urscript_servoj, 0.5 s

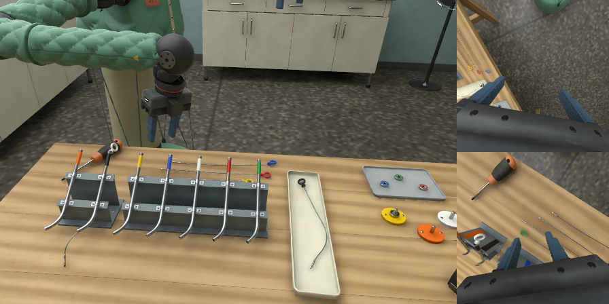R joints 79 65 -78 89 83 -104 35, 774 -579 129, -18 -11 -98, 18 97 -15, 50. L joints 106 18 -88 84 -76 98 -113, 814 -66 384, 0 0 -100, 0 100 0, 110. Torso joints 639. Camera 1365 -1077 568, -51 67 -54, 79 62 2
servoj([1.3872, 1.1358, -1.3674, 1.5591, 1.4552, -1.8125, 0.6038]) # right
rq_move(139) # right
servoj([1.8567, 0.3210, -1.5392, 1.4646, -1.3188, 1.7139, -1.9757]) # left
rq_move(0) # left
set_torso([0.639])

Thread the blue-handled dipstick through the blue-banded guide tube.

servoj([1.3638, 1.0351, -1.3703, 1.5538, 1.4348, -1.6544, 0.1436]) # right
servoj([1.8577, 0.3205, -1.5388, 1.4650, -1.3184, 1.7145, -1.9745]) # left
